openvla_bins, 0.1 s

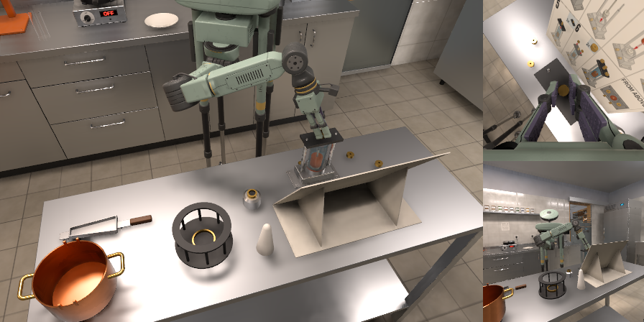R 250 -95 1037, 44 73 52, -36 67 -65, 19. Base. Camera 886, 0 -70 -72

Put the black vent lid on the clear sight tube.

128 129 129 128 128 128 20 128 128 128
